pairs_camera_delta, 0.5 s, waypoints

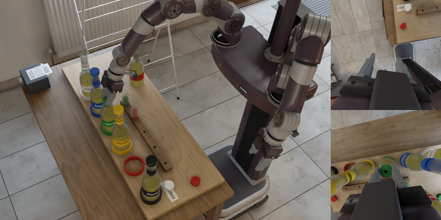R -247 -47 1649, -34 73 59, -51 -67 54, 34. L 319 171 1357, -24 64 73, -17 -77 62, 60. Base. Camera 1478, 4 -64 -77

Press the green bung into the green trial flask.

R: position x=+2 y=+13 z=+15 rotation rx=+0.3 ry=+0.4 rz=-0.9 grip=-11 | L: position x=+0 y=+0 z=+0 rotation rx=+0.0 ry=+0.0 rz=+0.0 grip=-1 | base forward=+0 left=+0 turn_left=+0.0
